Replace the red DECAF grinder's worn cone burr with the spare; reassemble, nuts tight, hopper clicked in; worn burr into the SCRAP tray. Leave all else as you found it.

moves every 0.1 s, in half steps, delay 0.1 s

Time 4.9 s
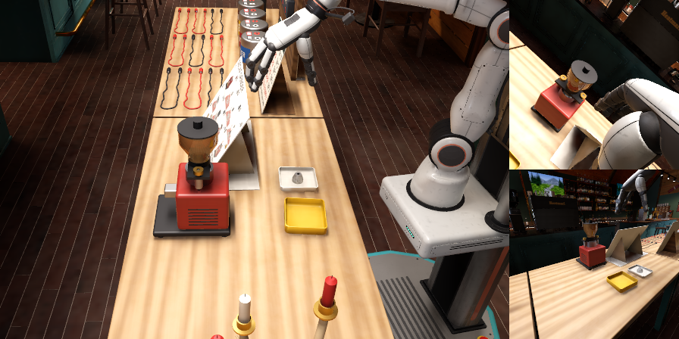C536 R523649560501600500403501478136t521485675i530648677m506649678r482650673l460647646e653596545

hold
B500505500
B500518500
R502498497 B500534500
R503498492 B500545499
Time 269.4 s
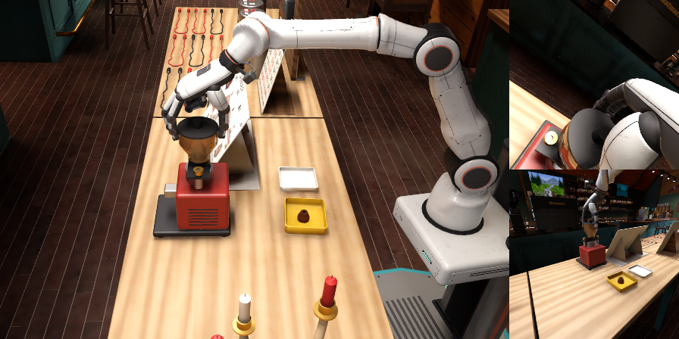C536 R469670528500600500400500495093t521510676i534624678m508624677r486561579l469559572e605607527

Rt500499500i500501500m500501500
Rt500499500i500501500m500501500
Rt500499500i500502500m500502500
Rt500499500i500502500m500502500
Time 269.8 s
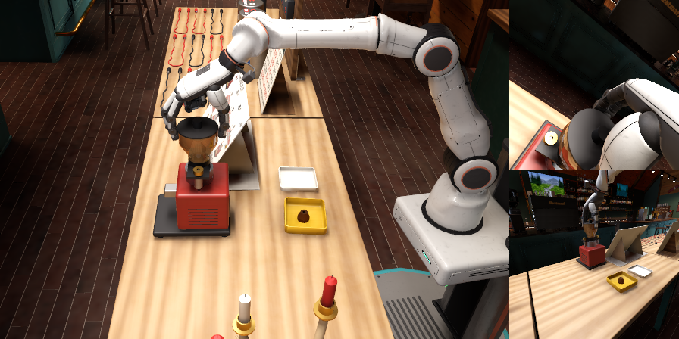C536 R469670527500600500400500495097t521507676i534626678m508625678r486561579l469559572e605607527

Rt500494500i500505500m500505500r500499502l500499502
Rt500490500i500510500m500511500
R502498501r500497508l501497507
Ri500504500m501505500r500498506l501498504
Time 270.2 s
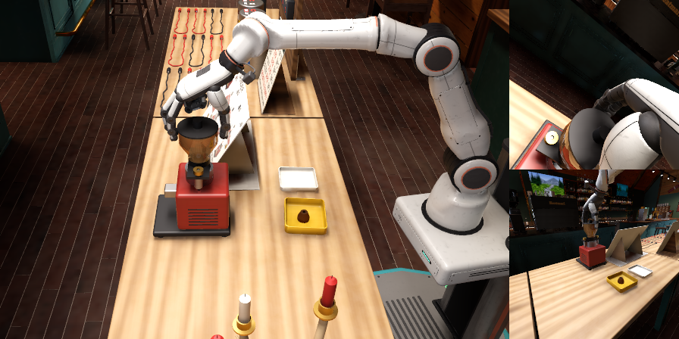C536 R469670527500600500400500495109t521502676i534631678m508631678r486560581l468559573e606607527

R502494501t500499500m501499500l501498508
R502476501i500499500r500500503l501499506
R502456501t500501500m500499500r500500503l501499506
R504438500r500500503
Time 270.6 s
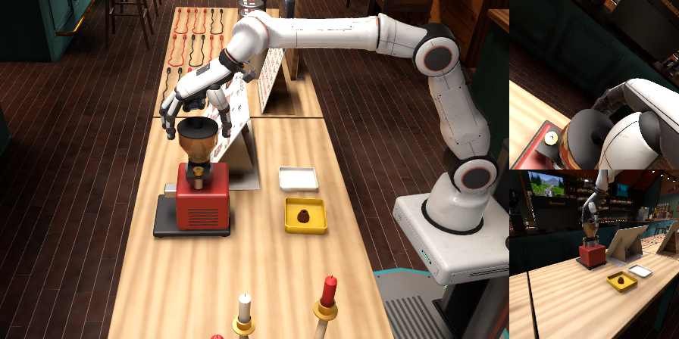C536 R469668527500600500400500495118t521497676i534636678m509635678r486558588l469556582e605607527

R507428500r500500503
R516426501r500500503
R529434502
R556454505r500499502
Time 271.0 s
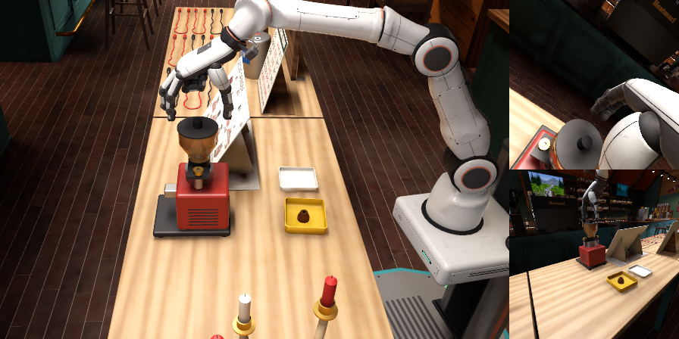C536 R470654527500600500400500495117t521498676i534635678m509635678r486558592l469555585e606607527

R575474505
R568486505
R547494504
R525500502499500497500
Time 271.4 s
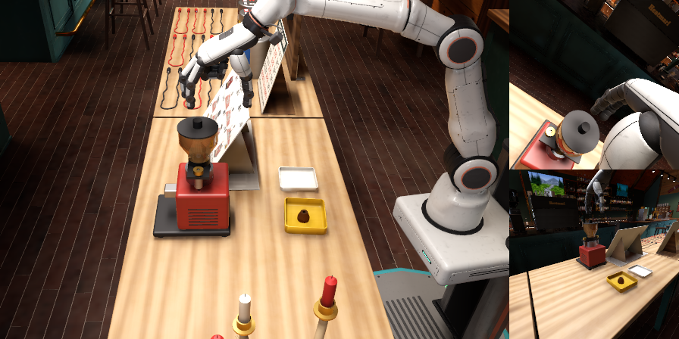C536 R484646528499600500400499495117t521498676i534635678m509635678r486557594l470555585e619601526

hold
hold
hold
hold
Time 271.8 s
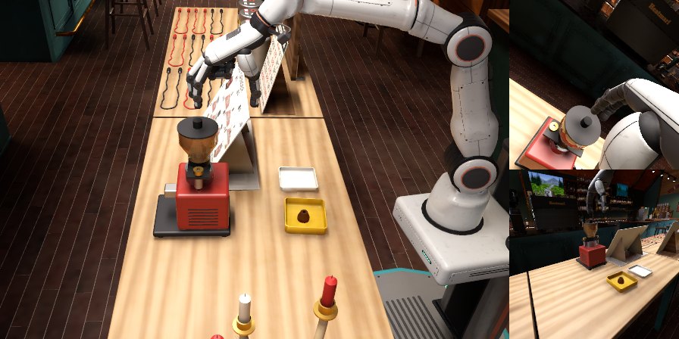C536 R486646529500600500400500495117t521498676i534635678m509635678r486557594l470555585e621600526

R503498499
hold
hold
hold
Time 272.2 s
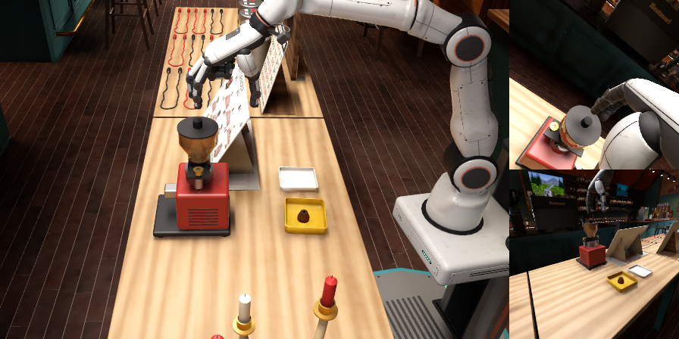C536 R486647528500600500400500495117t521498676i534635678m509635678r486557594l470555585e621600526

hold
hold
hold
hold
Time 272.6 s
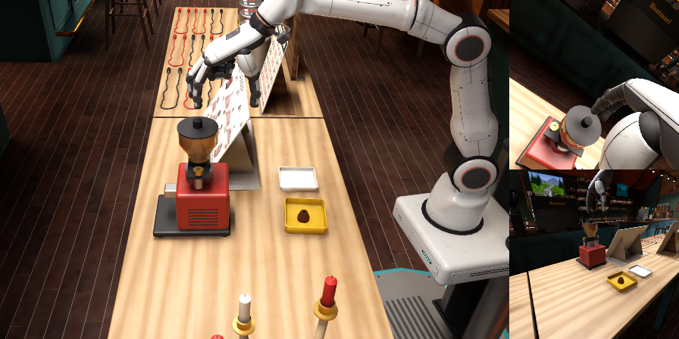C536 R486647528500600500400500495117t521498676i534635678m509635678r486557594l470555585e621600526

done
